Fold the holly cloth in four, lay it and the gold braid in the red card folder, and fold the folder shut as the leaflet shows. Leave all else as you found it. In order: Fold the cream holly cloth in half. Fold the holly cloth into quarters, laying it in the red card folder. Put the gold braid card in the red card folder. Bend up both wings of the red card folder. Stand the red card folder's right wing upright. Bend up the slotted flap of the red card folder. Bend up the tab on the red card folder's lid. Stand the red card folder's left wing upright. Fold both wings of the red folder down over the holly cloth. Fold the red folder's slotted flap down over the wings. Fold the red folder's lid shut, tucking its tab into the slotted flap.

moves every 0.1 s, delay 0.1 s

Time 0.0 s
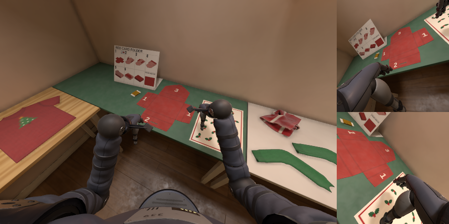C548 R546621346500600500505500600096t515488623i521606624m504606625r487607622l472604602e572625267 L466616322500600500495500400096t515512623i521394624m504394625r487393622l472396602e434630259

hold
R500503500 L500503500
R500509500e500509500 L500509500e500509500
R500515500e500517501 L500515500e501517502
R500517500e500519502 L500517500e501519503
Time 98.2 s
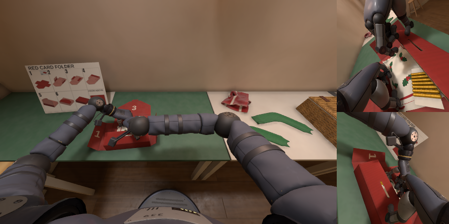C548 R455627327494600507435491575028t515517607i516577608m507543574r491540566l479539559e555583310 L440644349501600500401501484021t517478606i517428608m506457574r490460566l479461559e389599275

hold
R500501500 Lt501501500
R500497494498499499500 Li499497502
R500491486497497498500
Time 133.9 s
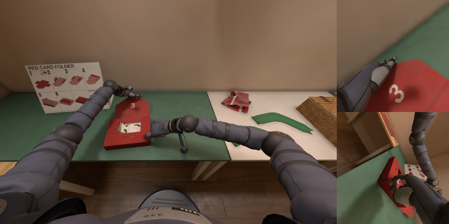C548 R486631329476589540403481485000t532578594i529610621m505541564r490537559l478538555e597592295 L440639392518597483480487403000t564404580i523420605m505416612r487422606l469432591e408591300

L502467490500500501500
L503467487500500503500
L503467484500501504500
L503468480501501504500
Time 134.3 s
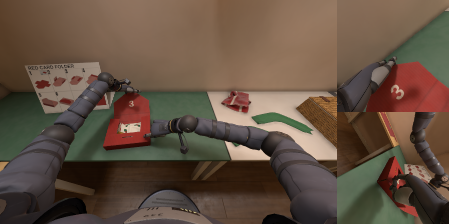C548 R486632329476589540403481485000t532578594i529610621m505541564r490537559l478538555e597592295 L441625388516597483480487403000t564404580i523420605m505416612r487422606l469432591e403588298

Ri500492503 L503469476502500504500
L503471471503501504500
L504473466505502504500
L504479462506502504500
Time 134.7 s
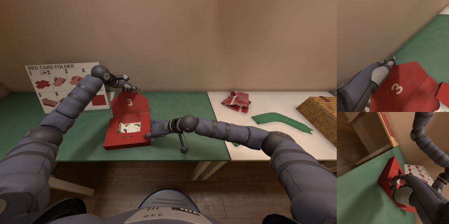C548 R486631329476589540403481484000t532578594i529610621m505541564r490537559l478538555e597591295 L442612377509599487480489403000t564404580i523419605m505416612r487422606l469432591e396586293

L505484459506503504500e476494477
L505489457506503504500i499501499
L505492457505502503500
L506496457503502502500
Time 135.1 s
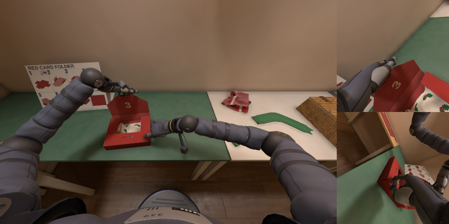C548 R486632329476589540403481484000t532578594i529610622m505541564r490537559l478538555e597591295 L444605360502600496477497403000t564404580i523419605m505416612r487422606l469432591e386584283

Ri501493502 L505500457502504501500i500501500
L504507457500505500500
L503513459499506500500
L502519463498509501500i501501500
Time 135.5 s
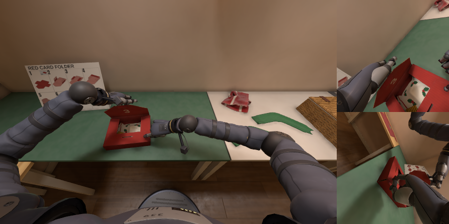C548 R486632329476589540403481484000t532578594i529610621m505541564r490537559l478538555e597592295 L446605342500600501473501404000t564404580i522419605m505416612r487422606l469432591e378581272

R501503500 L501523467497510501500
R501502500 L500527473496510501500
R501500499 L500527479496510501500
R501497499 L499525485497508501500
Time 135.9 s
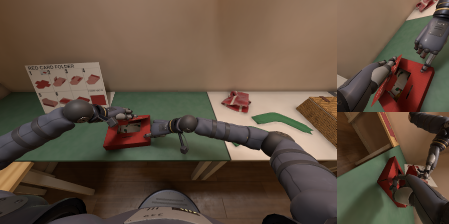C548 R486632329477589540403481485000t532578594i529609621m505541564r490537559l478538555e597592295 L447614328499600497460497408000t564404580i523419605m505416612r487422606l469432591e372576261

R502496499 L499521490498506501500
R502496499i500495502 L499517495499505501500
R501496499i500496501 L500514497499504500500i500499500
Ri500497501 L500508499
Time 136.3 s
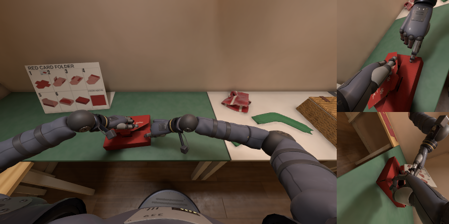C548 R486630328477589540403482485000t532578594i529607622m505541564r490537559l478538555e597591295 L446623323497600495451494413000t564404580i523420605m505416611r487422606l469432591e370575257

Ri500498501
Ri500499500 Lm500500499
Ri500499500
Ri500499500
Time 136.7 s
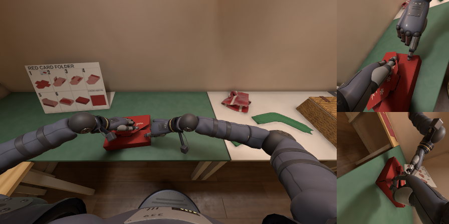C548 R486629328478589540403482485000t532578594i529607623m505541564r490537559l478538555e597590295 L446625322497600494450493414000t564404580i523419605m505416611r487422606l469432591e370575257

R500499499i500501500
R501497498 Lm500500501
hold
Ri500501500
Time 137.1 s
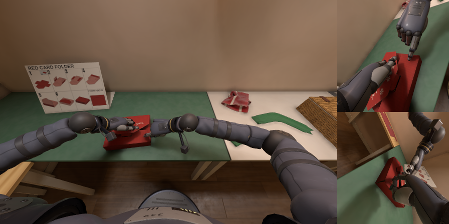C548 R486628328478589540403483485000t532578594i529608622m505541564r490537559l478538555e597590295 L446625322497600494450493414000t564404580i523419605m505416610r487422606l469432591e370575257

Ri499501500
hold
Ri499501499 Lm500500501
Ri500501499
hold
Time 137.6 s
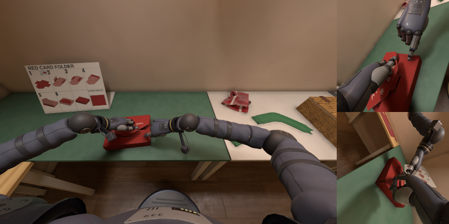C548 R486628328478589540403483485000t532578594i529609622m505541564r490537559l478538555e597590295 L446625322497600494450493414000t564404580i523419605m505416611r487422606l469432591e370575257

hold
hold
R499501501 Lm500499500
R499502502i500499500 L500501499
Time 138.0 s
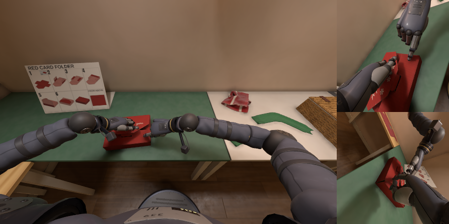C548 R486628328478589540403483485000t532578594i529610621m505541564r490537559l478538555e597590295 L446625322497600494450493414000t564404580i523419605m505416611r487422606l469432591e370575257

L500504498
Ri500499501 L500507498
hold
R500501500i499499501
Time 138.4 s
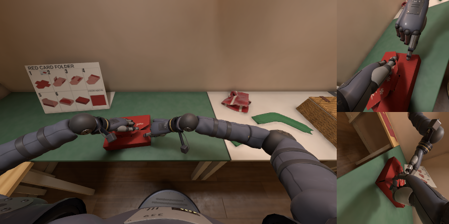C548 R486629328478589540403483484000t532578594i529610621m505541564r490537559l478538555e597590295 L446626322497600494450493414000t564404580i523419605m505415611r487422606l469432591e370576256

L500501500
hold
L500501500
R500502501 L500504499m501501501
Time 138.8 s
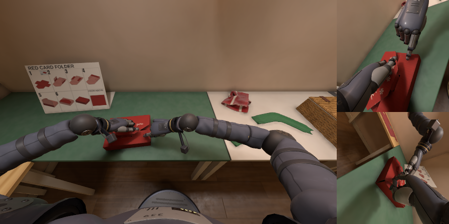C548 R486629328478589540403483484000t532578594i529610622m505541564r490537559l478538555e597590295 L446627322497600494450493414000t564404580i523419605m505415611r487422606l469432591e370576256

R500504502 L500508499
R500505502 L500511499
R500505502i500499500 L500511499
R500506501 L500510499
